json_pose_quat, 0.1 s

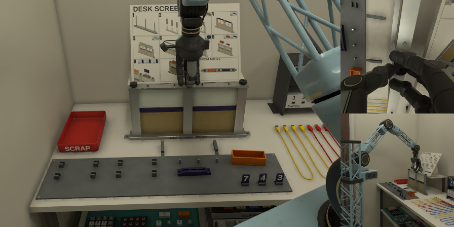R 826 -107 241, 7 -3 -100, 94 -35 7, 20, tips 0 -15 174, 30 -5 171, 0 28 178, -30 -5 171. Base. Camera -116 449 761, 76 -39 -52, -46 -89 -1
{"arm": {"position": [0.826, -0.107, 0.241], "rotation": [0.029, 0.820, 0.571, 0.020], "gripper": 0.020, "thumb": [0.000, -0.015, 0.174], "index": [0.030, -0.005, 0.171], "middle": [0.000, 0.028, 0.178], "ring": [-0.030, -0.005, 0.171]}, "base": [0.000, 0.000, 0.000]}

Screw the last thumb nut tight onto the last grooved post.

{"arm": {"position": [0.829, -0.107, 0.240], "rotation": [0.030, 0.849, 0.527, 0.018], "gripper": 0.005, "thumb": [0.000, 0.006, 0.164], "index": [0.030, -0.006, 0.171], "middle": [0.000, 0.005, 0.171]}}
